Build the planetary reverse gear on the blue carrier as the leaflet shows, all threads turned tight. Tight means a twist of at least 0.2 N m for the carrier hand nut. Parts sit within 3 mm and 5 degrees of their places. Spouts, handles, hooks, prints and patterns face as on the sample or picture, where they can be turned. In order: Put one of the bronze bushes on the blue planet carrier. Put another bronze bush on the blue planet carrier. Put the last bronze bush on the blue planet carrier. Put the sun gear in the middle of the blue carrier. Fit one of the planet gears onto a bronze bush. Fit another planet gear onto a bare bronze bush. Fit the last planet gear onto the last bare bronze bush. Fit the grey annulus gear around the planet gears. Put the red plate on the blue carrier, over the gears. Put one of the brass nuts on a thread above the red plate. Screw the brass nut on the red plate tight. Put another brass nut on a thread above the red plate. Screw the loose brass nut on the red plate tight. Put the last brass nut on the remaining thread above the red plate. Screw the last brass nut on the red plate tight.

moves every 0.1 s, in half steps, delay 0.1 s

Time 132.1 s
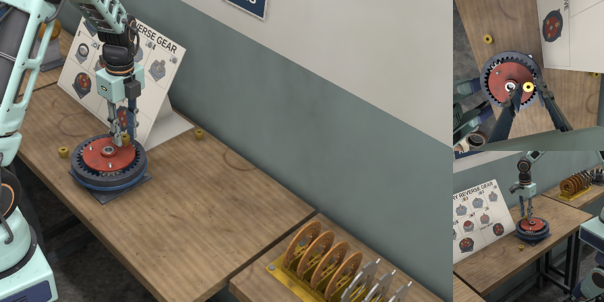C540 R452706508501600500546500589034e440579442

R500500500499382502500
R500500500500382500500
R500500500500382500500
R500500500500382500500
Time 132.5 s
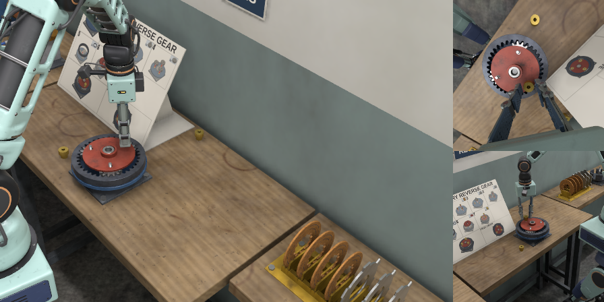C540 R452706508500600500459500591034e446581440

R500500500500392500500
R500500500500432500500
hold
hold
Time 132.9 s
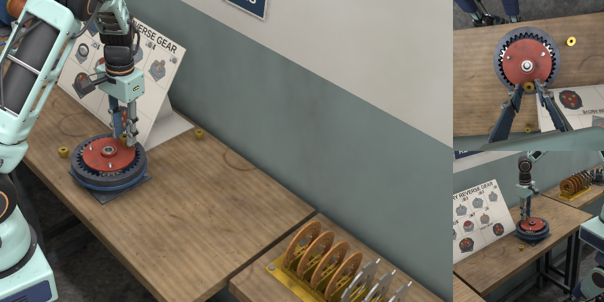C540 R452706508501600500419500558034e450582438

hold
R500500500500500500481
hold
hold
hold
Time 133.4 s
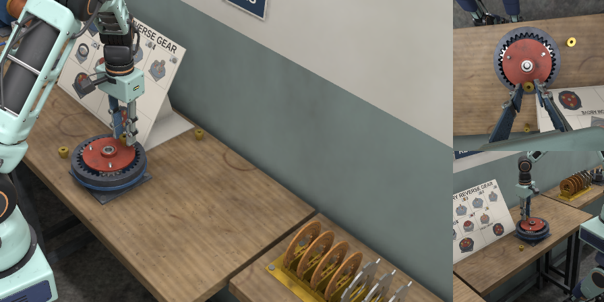C540 R452706508501600500419500558025e450582438

hold
hold
R500500500500508500500
R501500498500550500500
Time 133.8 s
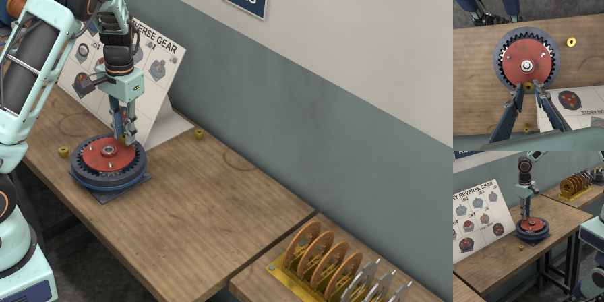C540 R452706508501600500419500559025e450582438

R501500498500596500500
R501500498500616500500
R500500500500618500500
R500500500500618500500
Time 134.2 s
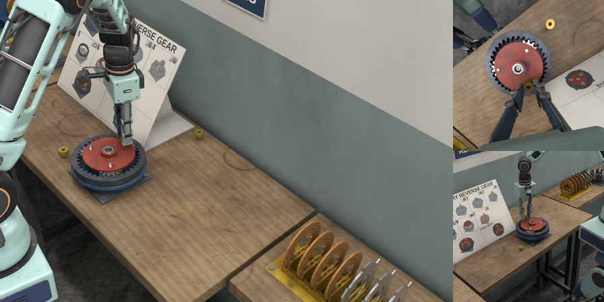C540 R452706508500600500476500597025e444580441

R500500500500618500500
R500500500500620500500
R500500500501618498500
R500500500501620498500
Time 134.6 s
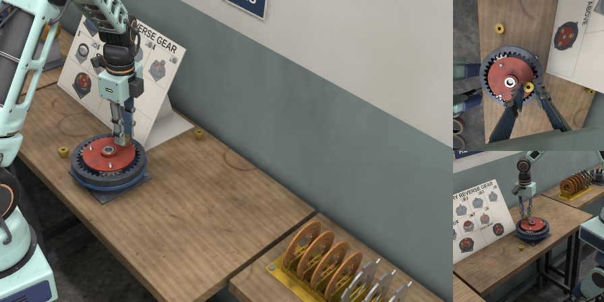C540 R452706508500600500561500579025e437579443

R500500500500618500500
R500500500501620498500
R500500500501618498500
R500500500500618500500
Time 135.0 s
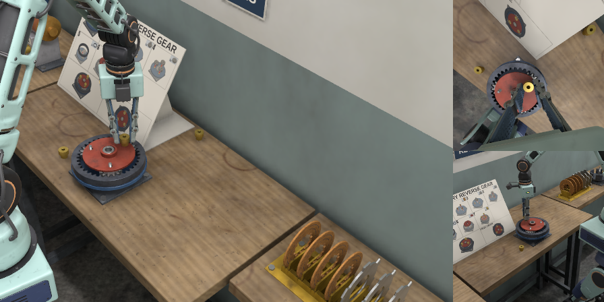C540 R452706508500600500600500502025e432578445

R500500500498618499500
R500500500498618499500
R501500498500620500500
R501500498500620500500
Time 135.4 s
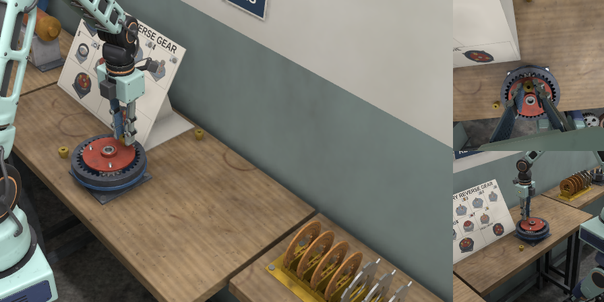C540 R452706508500600500564500423025e426578447

R500500500498620499500
R500500500498618499500
R501500498500620500500e465504514
R501500498498618499500
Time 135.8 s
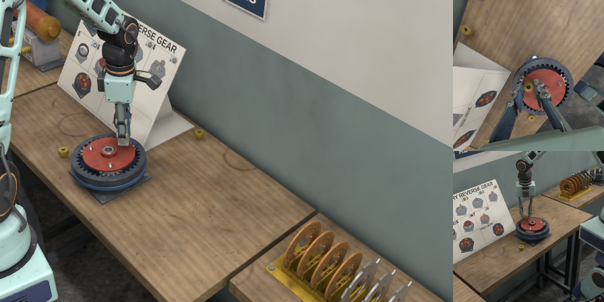C540 R452706508500600500480500402025e420579450

R501500498498610499510
R501500498498570499509
R501500498498526499500
hold
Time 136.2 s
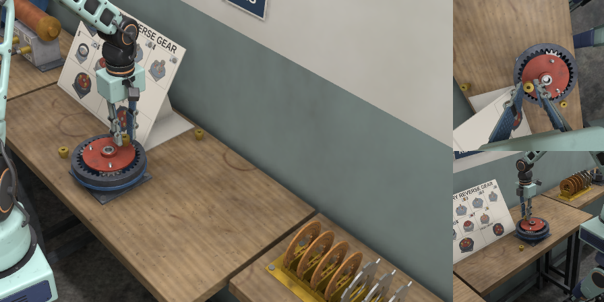C540 R452706508500600500425500434035e416580451

R499502502500490500500
R499500502500448500500
R500500500500406500500
R501500498500384500500
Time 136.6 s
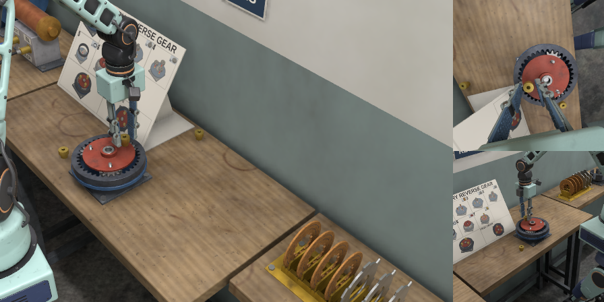C540 R452707508500600500444500417034e418579450

R500500500500380500500
R500500500500382500500
R500500500499382502500
R500500500499380502500
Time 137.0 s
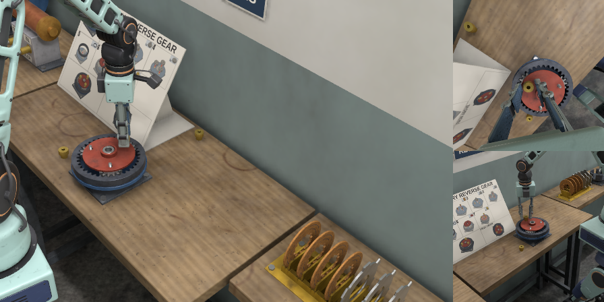C540 R452707508501600500530500404034e425578448

R500500500500382500500
R500500500500382500500
R498500499500382500500
R500500500500380500500
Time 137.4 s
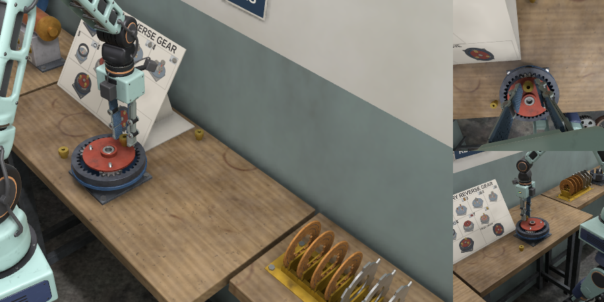C540 R452707508500600500593500464034e430578445

R500500500500382500500
R500500500499382502500
R500500500499380502500
R500500500500382500500
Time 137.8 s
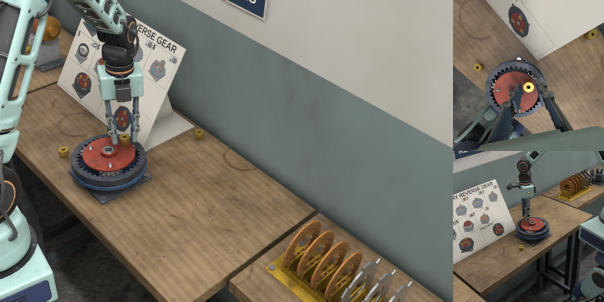C540 R452707508500600500586500551034e437579443

R500500500500382500500
R500500500500382500500
R500500500500380500500
R500500500500382500500
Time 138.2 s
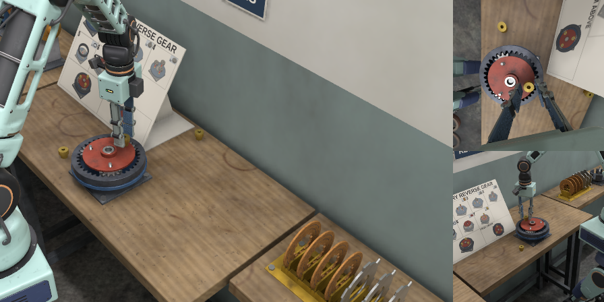C540 R452706508500600500515500599034e443580441

R500500500500380500500e527508490
R500500500500382500500
R500502500500390500500
R500502500500432500500
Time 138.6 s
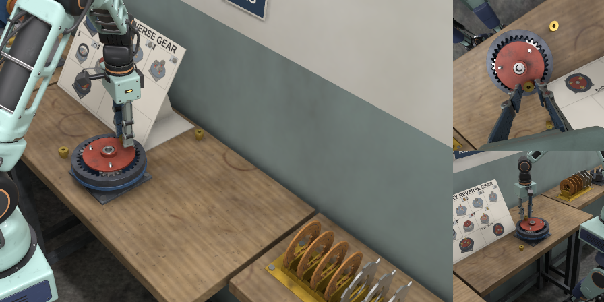C540 R452706508501600500432500573034e449582438

R500500500499476502500
hold
hold
R500500500500502500481
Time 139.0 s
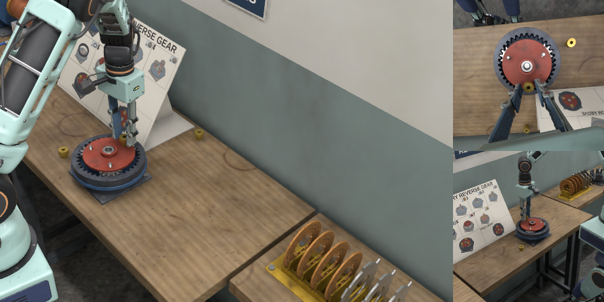C540 R452707508500600500419500558034e451583438

R500500500
hold
hold
hold
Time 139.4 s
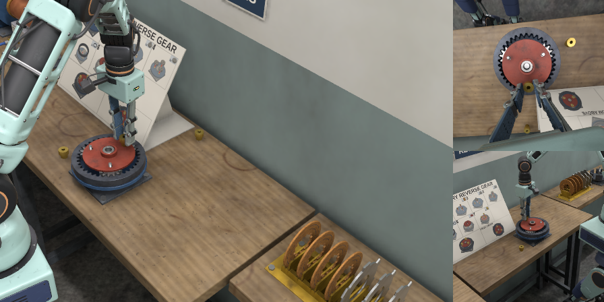C540 R452707508500600500419500559025e451583438

hold
R500500500501508498500
R500500500501548498500
R500500500500594500500
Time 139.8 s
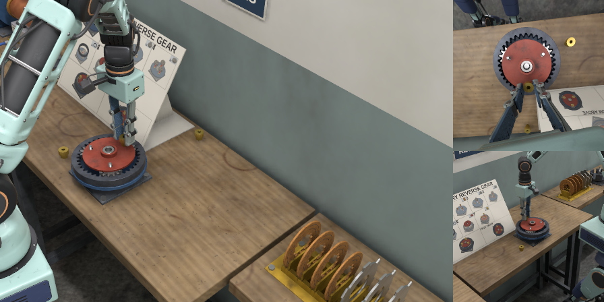C540 R452707508500600500423500564025e449582439

R502500501500616500500
R500500500500618500500
R503500500500620500500
R501500498500618500500
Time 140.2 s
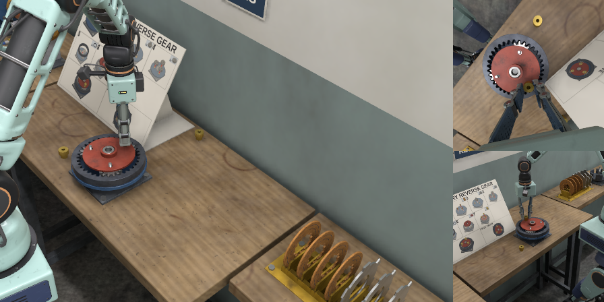C540 R452707508500600500498500600025e442580441

R501500498500618500500
R501500498500618500500
R501500498498620499500
R501500498498620499500
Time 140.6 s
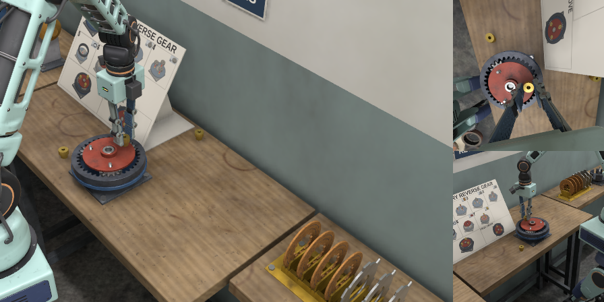C540 R452707508500600500584500554025e436579443

R501500498498618499500
R501500498500618500500
R501500498500618500500
R501500498498618499500
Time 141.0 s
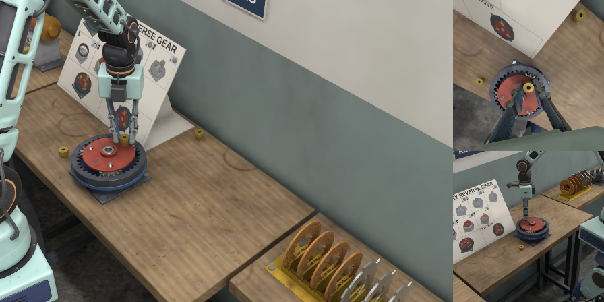C540 R452707508500600501598500479025e430578445

R500500497498618499500
R500500497500618500500
R500500497500618500500
R500500497498618499500
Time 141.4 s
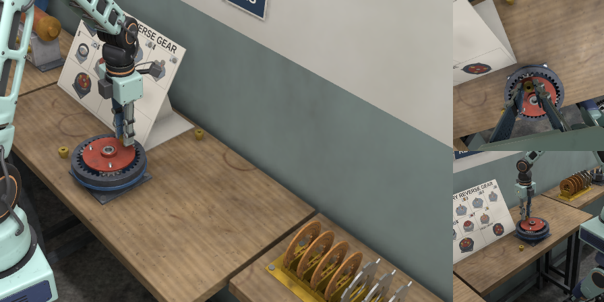C540 R452707508500600501535501406025e425578448

R500500497500618500500e467504515
R500500497500618500500
R498500499498618499500
R498500499500612500510
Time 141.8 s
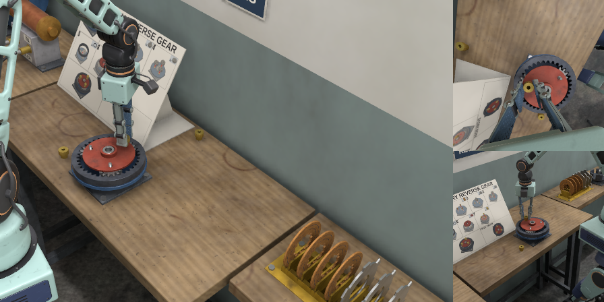C540 R452707508500600501459501409025e418579451

R498500499500570500509
hold
R502500501
R502500501500492500500
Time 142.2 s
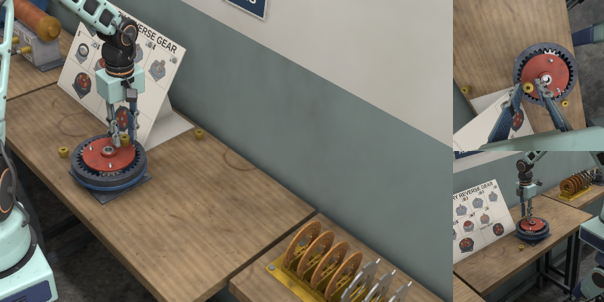C540 R452707508500600500425500434034e416580451

R500500500500450500500
R500500500500406500500
R500500500500386500500
R500500500500382500500
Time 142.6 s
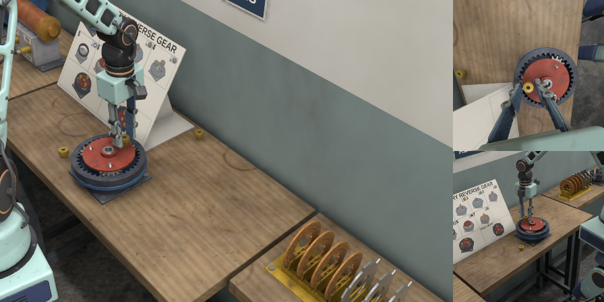C540 R452707508500600500463500407034e420579450

R500500500500378500500
R500500500500380500500
R500500500500382500500
R500500500500382500500
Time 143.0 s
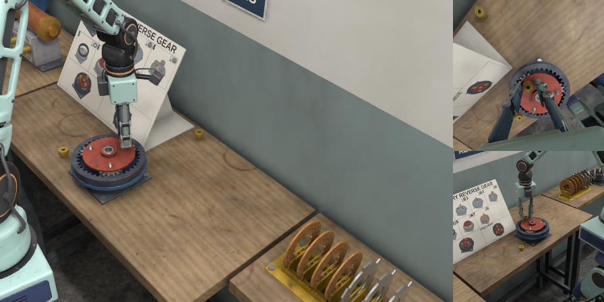C540 R452707508500600501550500414034e426578447

R500500500500382500500
R502500501500382500500
R500500500498382499500
R500500500498380499500
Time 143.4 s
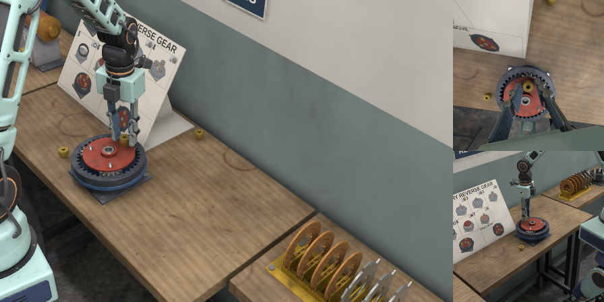C540 R452707508500600500599500485034e432578445

R500500500500380500500
R500500500499380502500
R500500500499382502500
R500500500500382500500
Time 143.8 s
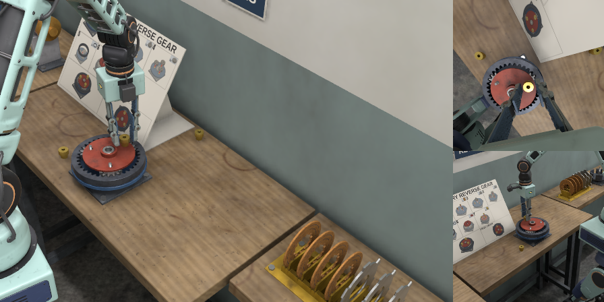C540 R452707508500600500573500569034e438579443

R500500500500382500500
R500500500500380500500e524506491
R500502500500380500500
R498500499500382500500
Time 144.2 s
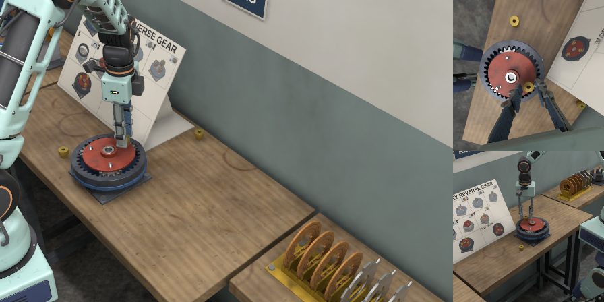C540 R452707508500600500480500598034e444581440

R500500500500384500500
R500500500499392502500
R500500500499432502500
R500500500500476500500
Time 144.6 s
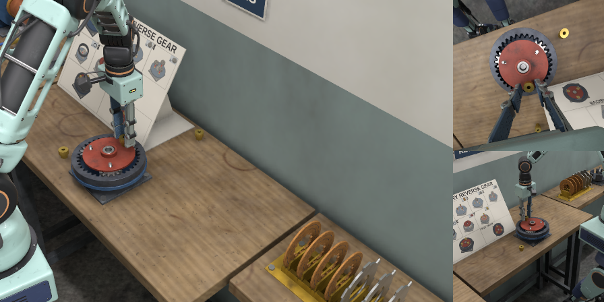C540 R452707508500600500422500562034e451583438

hold
hold
R502500501500500500481
hold
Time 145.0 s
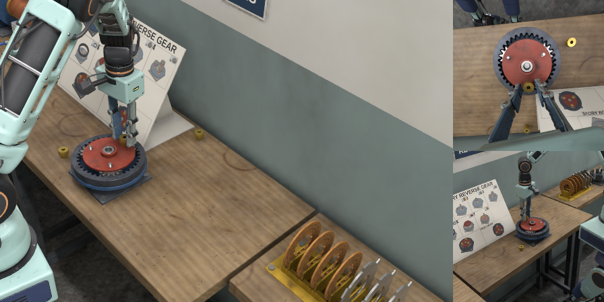C540 R452707508500600500419500558034e451583438

R500500500
hold
hold
hold
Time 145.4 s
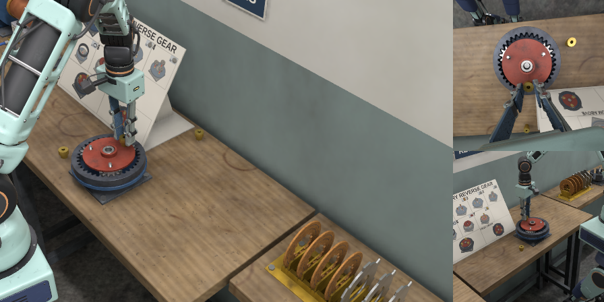C540 R452707508500600500419500558025e451583438

R500500500500508500500
R500500500500550500500
R501500498500596500500
R501500498500616500500
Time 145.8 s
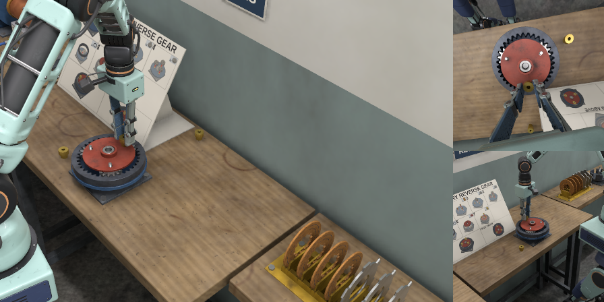C540 R452707508500600500436500577025e448582439

R500500500500618500500
R500500500500618500500
R500500500501620498500
R500500500501618498500
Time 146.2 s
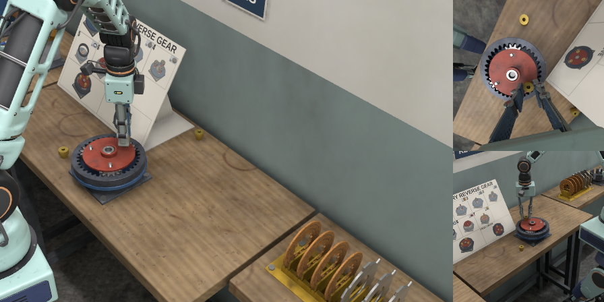C540 R452707508500600500520500598025e441580442

R500500500500618500500
R500500500500620500500
R500500500500620500500
R500500500500618500500
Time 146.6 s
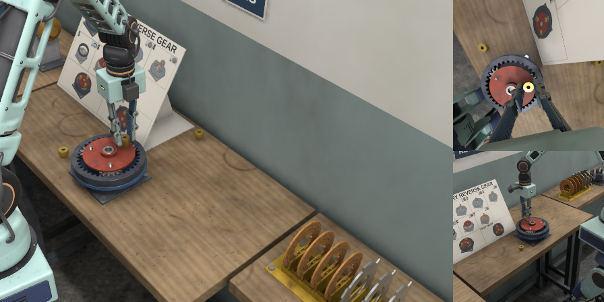C540 R452707508500600500589500545025e435579444

R500500500500618500500
R500500500498620499500
R500500500498618499500
R500500500500618500500
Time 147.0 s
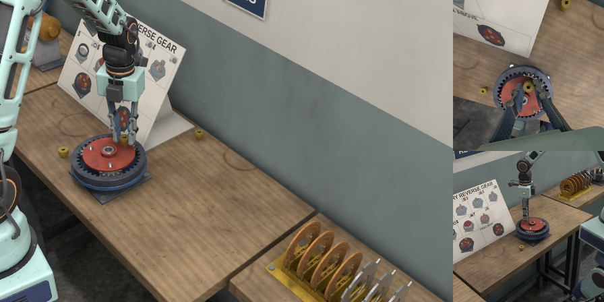C540 R452707508500600500591500458025e429579446

R500500500500618500500
R500500500498620499500e467500515
R501500498498620499500
R501500498498618499500
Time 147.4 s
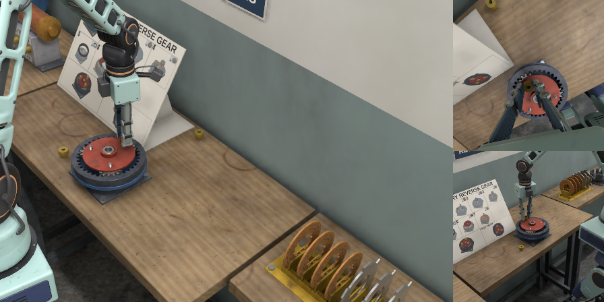C540 R452707508500600500524500403025e423579449

R501500498498618499500
R501500498498618499500
R501500498498612499510
R501500498498568499509
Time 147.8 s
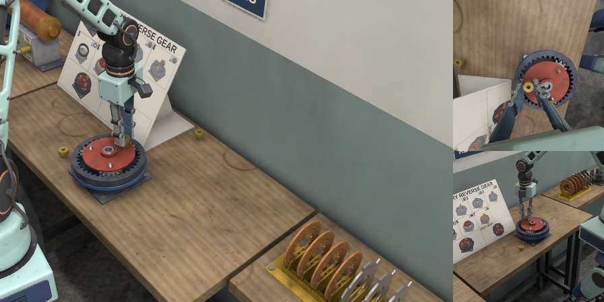C540 R452707508500600501440500420025e417579451

R500500500500524500500
hold
R500500500500492500500
R500500500498450499500
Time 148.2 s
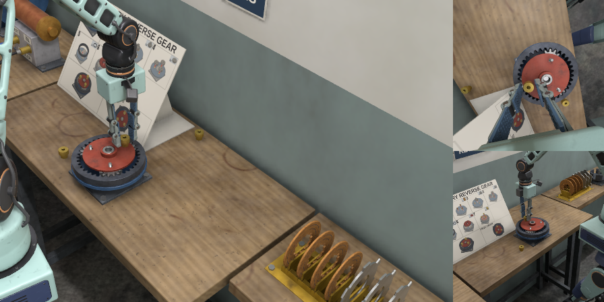C540 R452707508500600501425500434034e416580451

R500500500500404500500
R500500500500382500500
R500500500500382500500
R499500502500382500500
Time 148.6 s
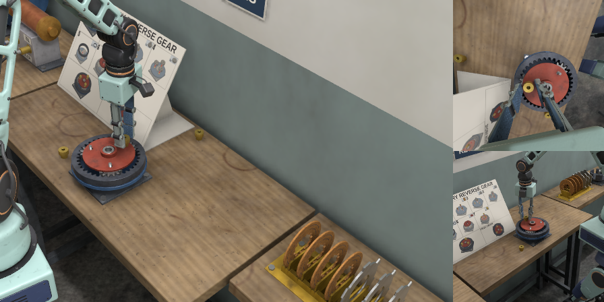C540 R452707508500600500486500401034e422579449

R500500500500382500500
R500500500500382500500
R500500500499382502500
R500500500499380502500
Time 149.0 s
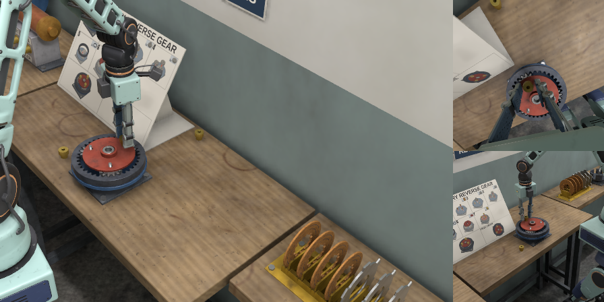C540 R452707508500600500568500427034e428578447

R500502500500382500500
R500500500500382500500
R500500500500382500500
R500500500500382500500e520502493
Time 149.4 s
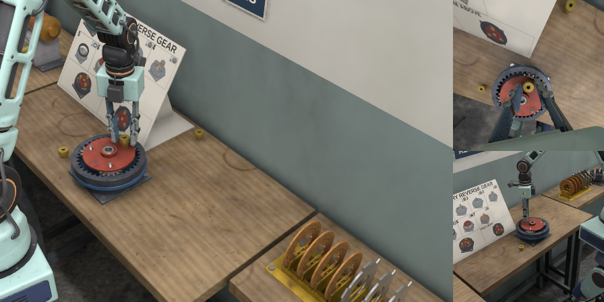C540 R452707508500600500600500507034e434579444

R500500500500382500500
R498500499500382500500
R501500498500380500500
R500500500500382500500
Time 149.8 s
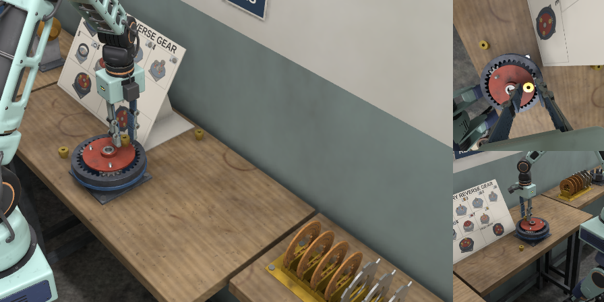C540 R452707508500600500556500583034e439579442

R500500500500380500500
R500500500500382500500
R500500500500380500500
R500500500500382500500
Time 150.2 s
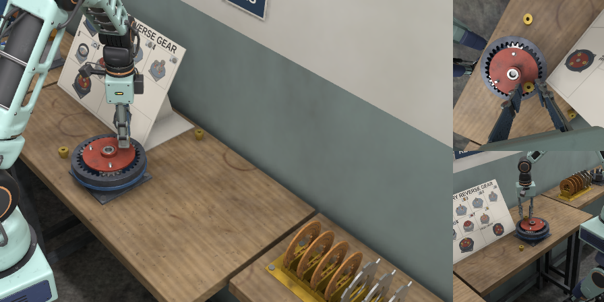C540 R452707508500600500471500596034e446581440

R500502500500388500500
R500500500500432500500
R500500500500476500500
hold
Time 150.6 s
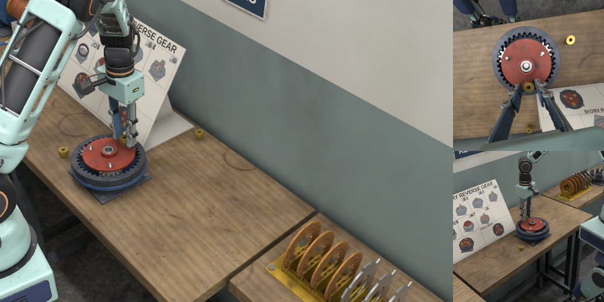C540 R452707508500600500419500558034e451583438

hold
R500500500500502500481
hold
hold
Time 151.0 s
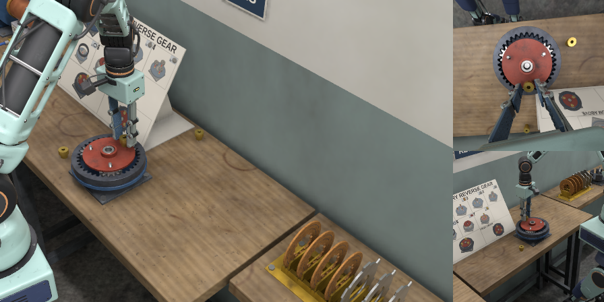C540 R452707508500600501419500558025e451583438

hold
hold
hold
R500500500500508500500
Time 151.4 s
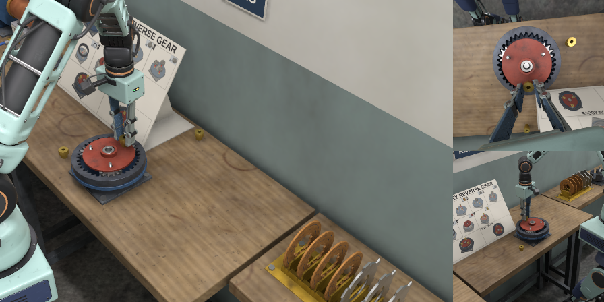C540 R452707508500600501419500558025e451583438

R500500500500550500500
R500500500500594500500
R500500500500614500500
R500500500500618500500
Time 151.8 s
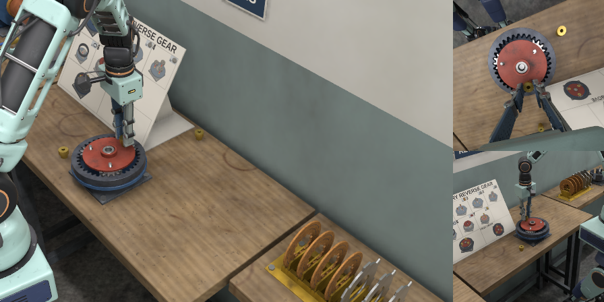C540 R452707508500600500455500589025e446581440

R500500500500620500500
R500500500500620500500
R500500500500618500500
R500500500500618500500
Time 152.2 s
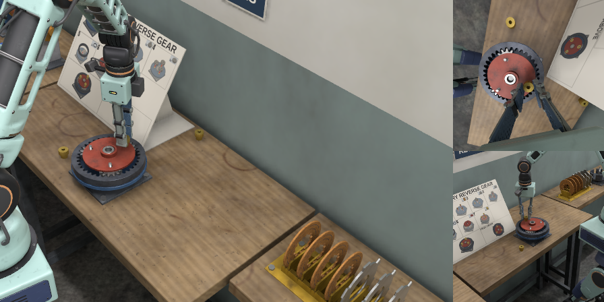C540 R452707508500600500541500591025e440580442

R500500500500618500500
R500500500500618500500
R500500500500618500500
R500500500500620500500
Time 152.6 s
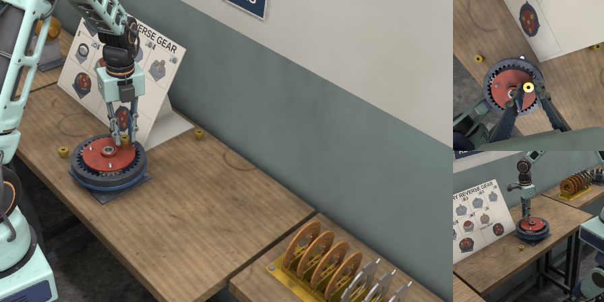C540 R452707508500600500597500524025e434579445

R500500500500618500500
R500500500500620500500
R500500500500620500500e466500512
R500500500500618500500
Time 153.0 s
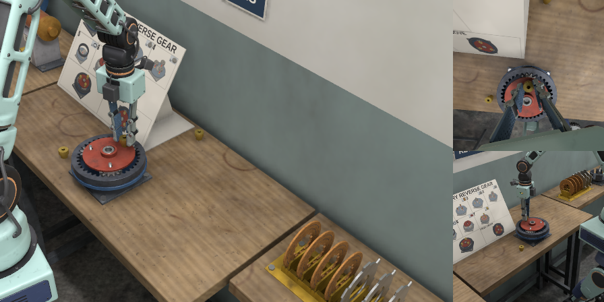C540 R452707508500600500579500439025e427579447

R501500498500618500500
R501500498500618500500
R501500498500618500500
R501500498500618500500
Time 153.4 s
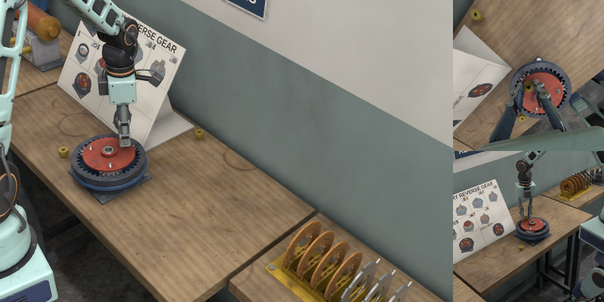C540 R452707508500600500502500400025e421579450

R501500498500618500500
R501500498498620499500
R501500498498618499500
R501500498498620499500
